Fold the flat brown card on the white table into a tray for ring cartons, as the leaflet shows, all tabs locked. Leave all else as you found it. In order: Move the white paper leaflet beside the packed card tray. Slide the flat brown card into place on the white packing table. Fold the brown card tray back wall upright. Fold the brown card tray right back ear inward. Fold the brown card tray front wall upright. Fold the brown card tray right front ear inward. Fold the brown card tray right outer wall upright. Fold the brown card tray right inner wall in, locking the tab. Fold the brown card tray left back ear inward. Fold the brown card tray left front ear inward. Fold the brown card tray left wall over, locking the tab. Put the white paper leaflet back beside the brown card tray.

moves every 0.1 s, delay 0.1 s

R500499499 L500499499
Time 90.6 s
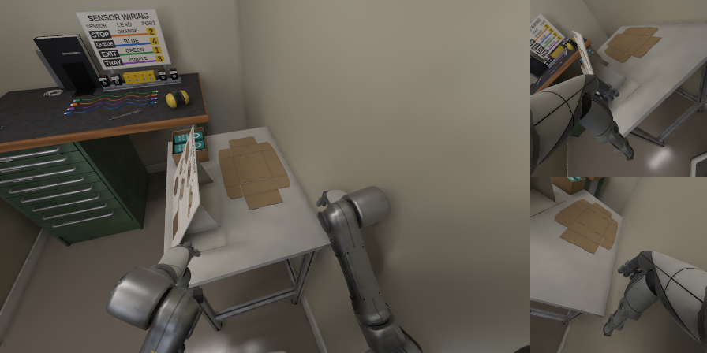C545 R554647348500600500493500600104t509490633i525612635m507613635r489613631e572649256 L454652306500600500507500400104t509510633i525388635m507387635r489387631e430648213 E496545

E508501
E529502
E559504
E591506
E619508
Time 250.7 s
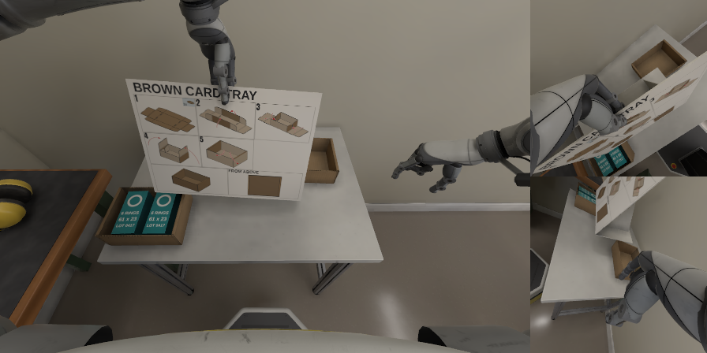C553 R601613331500600500415500553050t511506634i516597635m507547580r489544571e657531245 L485569356500587450492450414000t517459634i526444636m506446633r489448630e400523321 E500552

L534499471499501499500t497472488r499500500
L534499471t497472487i496519491m499506497
L531500473t497472488i500522489r500501500
L528502475t497472487r501502499
L524504478t497472487i497519491m500507496
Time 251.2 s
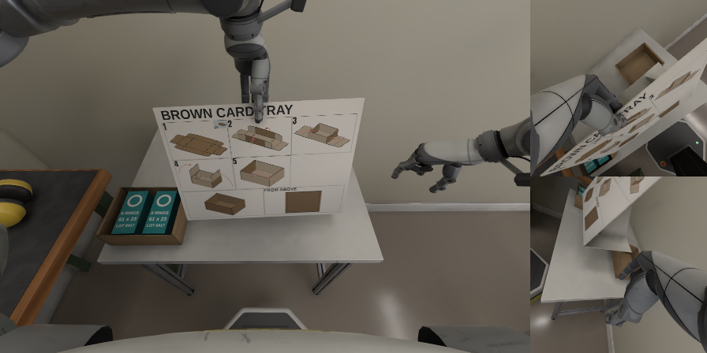C553 R601613331500600500415500553050t511506634i516597635m507547580r489544571e656531245 L503570341500587450491450414000t517460634i524446635m506446634r488447631e410521326 E500552

L520507481t497471487i497514493r500505498
L515512485t497471487i497514494r500504498
L511517488t497471487i496513494
L507520492t497471487m500506497
L505522495t497470487i494511495
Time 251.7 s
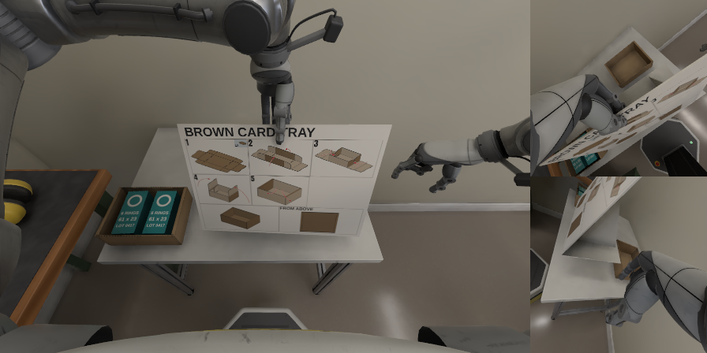C553 R601613331500600500415500553050t511506634i516597635m507547580r489544571e656531245 L512577333500586450490450414000t517460634i527446635m506446634r489447630e419523330 E500552

L502523497t497471487i496516493
L499522498t497472487i496518491
L499517498t497472487i495517492
L499513498t497471487i495515493
L499507499t497471487i496516493
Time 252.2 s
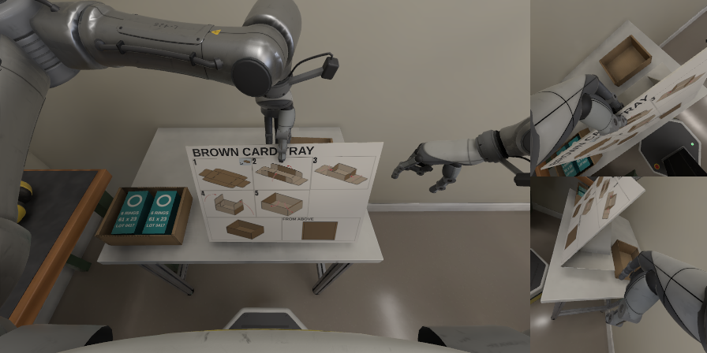C553 R601613331500600500415500553050t511506634i516597635m507547580r489544571e657531245 L514589332500586449490450414000t517460634i523446635m507446634r489447630e420530332 E500552

Lt497471487i498519491
Lt497471487i495516492
Lt497471487i495513494
Lt497471487
Lt497471487i494511495r500505498
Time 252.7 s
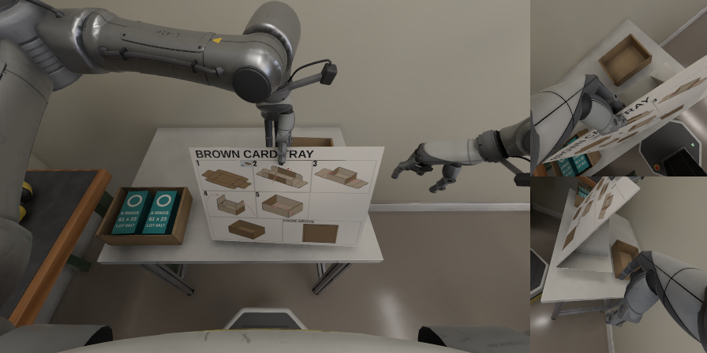C553 R601613331500600500415500553050t511506634i516597635m507547580r489544571e656531245 L514590332500586450490450414000t517460634i526447635m507446634r489446631e420532332 E500552

Lt497471487i496515493
L498499500t497471487i496518491r500503499
Lt497471487i496518492
Lt497471487i495515493m499505498
L499498499t497471487r500505498
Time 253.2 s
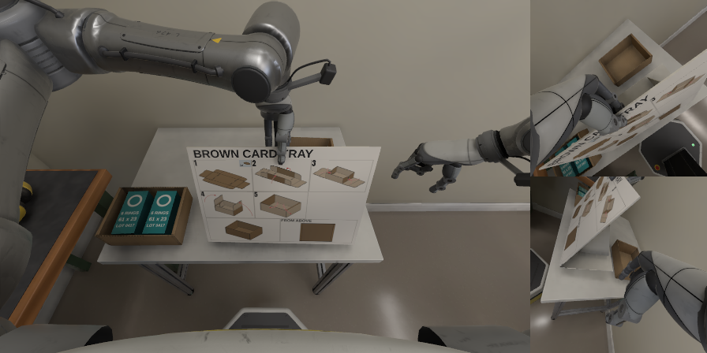C553 R601613331500600500415500553050t511506634i516597635m507547580r489544571e657531245 L513590333500586450490450414000t517460634i525446635m507446634r489448631e420532332 E500552

Lt497471487
L499500499t498470487i493509496
L501505497500500502500t498470487
L502511496500499504500t498470487i493511495r501506497e512500503
L502513496500499504500t498471487i494516493
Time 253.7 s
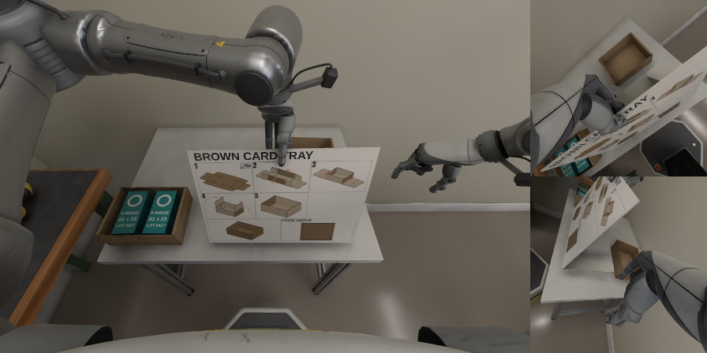C553 R601613331500600500415500553050t511506634i516597635m507547580r489544571e657531245 L514592332499586450492450414000t517460634i526445636m507446634r488449631e421532332 E500552

L501512496500500503500t498472487i495519491
L500510498t498472487r500503499
L499507502t498471487i494515493r500504498
L498505508t498471487i496517492r500505497
L498505513t498471487i495516492
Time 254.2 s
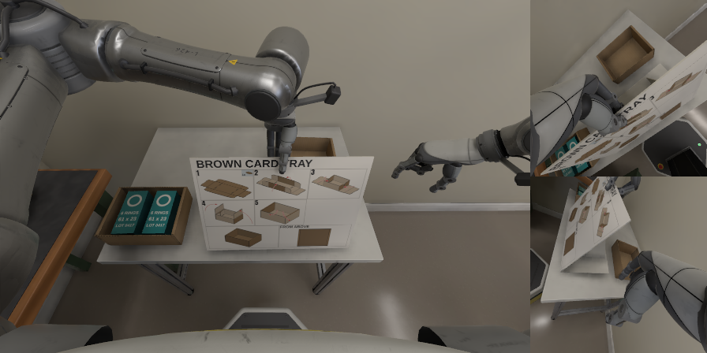C553 R601613331500600500415500553050t511506634i516597635m507547580r489544571e656531245 L514598332496586450494449414000t517460634i528447635m507447634r489449631e424534333 E500552

L499505515t498470487i493511495
L499506515t499470487i493512494
L499506513t499470487
L498505510t499471487i494514493
L498503507t499471487i495516492
